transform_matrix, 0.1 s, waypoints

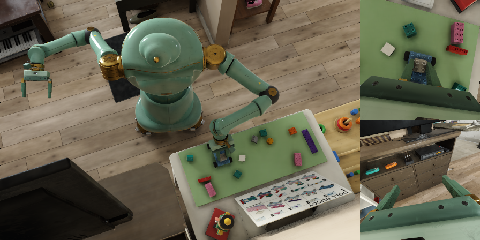R 181 -641 155, 93 -12 -36, -9 -99 10, 110. L 567 241 66, 43 10 -90, 21 -98 -1, 31. Base. Camera 937 5 1635, -35 3 -94, 11 99 -1
right matrix: 0.364 -0.091 0.927 0.181 0.060 -0.991 -0.121 -0.641 0.930 0.099 -0.355 0.155; gripper: 0.110
left matrix: 0.879 0.205 0.430 0.567 0.182 -0.979 0.095 0.241 0.440 -0.005 -0.898 0.066; gripper: 0.031
base: 0.000 0.000 0.000

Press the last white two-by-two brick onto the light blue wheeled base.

right matrix: 0.363 -0.093 0.927 0.183 0.061 -0.991 -0.123 -0.641 0.930 0.101 -0.354 0.156
left matrix: 0.887 0.215 0.410 0.567 0.190 -0.977 0.101 0.241 0.422 -0.011 -0.907 0.056; gripper: 0.020
base: 0.000 -0.001 0.000
